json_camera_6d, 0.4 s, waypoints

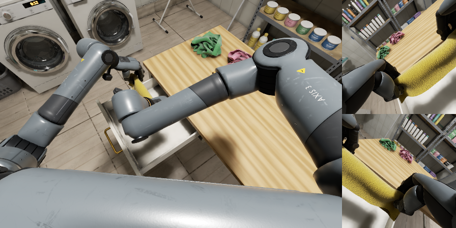R -39 2 632, -1 47 88, 80 -52 28, 9, tips 17 37 122, 25 62 124, 6 64 125, -14 58 121. L -156 -144 710, 0 48 88, -85 46 -25, 8, tips 16 -38 122, 25 -62 125, 6 -63 125, -13 -57 121. Base. Head 5 62. Camera 1481, 0 -47 -88
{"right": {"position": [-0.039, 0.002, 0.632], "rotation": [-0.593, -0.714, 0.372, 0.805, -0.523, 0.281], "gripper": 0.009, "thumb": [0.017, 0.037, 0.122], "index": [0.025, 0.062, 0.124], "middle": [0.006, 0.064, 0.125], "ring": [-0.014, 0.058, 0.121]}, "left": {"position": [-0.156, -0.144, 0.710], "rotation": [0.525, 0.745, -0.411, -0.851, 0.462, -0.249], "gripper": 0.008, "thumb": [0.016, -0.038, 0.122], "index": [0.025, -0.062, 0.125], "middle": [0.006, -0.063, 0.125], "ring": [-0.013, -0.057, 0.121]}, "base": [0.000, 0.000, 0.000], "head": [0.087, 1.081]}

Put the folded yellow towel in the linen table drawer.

{"right": {"position": [-0.043, 0.071, 0.770], "rotation": [-0.612, -0.700, 0.367, 0.791, -0.539, 0.290], "gripper": 0.000, "thumb": [0.020, 0.062, 0.111], "index": [0.024, 0.046, 0.118], "middle": [0.006, 0.055, 0.121], "ring": [-0.014, 0.057, 0.120]}, "left": {"position": [-0.159, -0.073, 0.847], "rotation": [0.531, 0.749, -0.396, -0.847, 0.468, -0.252], "gripper": 0.000, "thumb": [0.020, -0.061, 0.112], "index": [0.023, -0.045, 0.118], "middle": [0.006, -0.054, 0.121], "ring": [-0.014, -0.056, 0.121]}, "base": [0.000, 0.000, 0.000], "head": [0.087, 1.081]}
